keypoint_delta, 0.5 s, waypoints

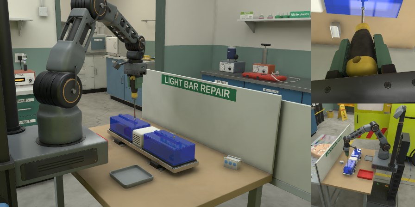R -91 245 1377, 0 100 0, -77 0 64, 33. Base. Camera 513, 0 23 97, 100 -2 0

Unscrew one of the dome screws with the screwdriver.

R500496500485501508515501493 B500500500
